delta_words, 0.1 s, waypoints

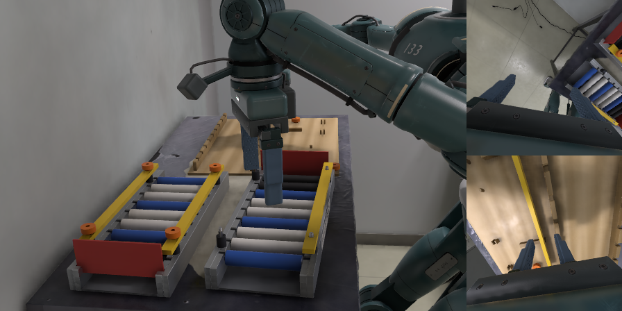R 100 490 1749, 1 100 1, -99 1 17, 40. L 19 280 676, 1 100 0, -19 0 98, 110. Base. Camera 590, -2 35 94, 100 6 0

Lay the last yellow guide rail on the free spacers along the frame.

R left 1 down 12 away 5 tipaway 0 L away 1 B500500500
